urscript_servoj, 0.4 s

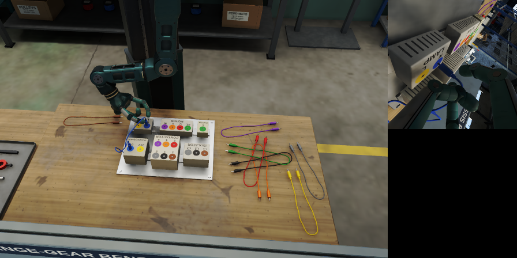R joints 111 -3 90 18 -109 -146, 137 -148 923, 75 55 -36, 27 25 93, 32, tips 0 29 107, 19 11 148, -19 11 149. Torso joints 833. Base. Camera 969 -312 1866, -58 27 -77, 42 91 0
servoj([1.9369, -0.0581, 1.5650, 0.3074, -1.9052, -2.5497])
rq_move(199)
set_thumb([0.000, 0.029, 0.107])
set_index([0.019, 0.011, 0.148])
set_middle([-0.019, 0.011, 0.149])
set_torso([0.833])
set_base([0.000, 0.000, 0.0000])

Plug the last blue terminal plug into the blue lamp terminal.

rq_move(208)
set_thumb([0.000, 0.029, 0.105])
set_index([0.016, 0.009, 0.152])
set_middle([-0.015, 0.009, 0.152])
set_base([0.000, 0.000, 0.0002])
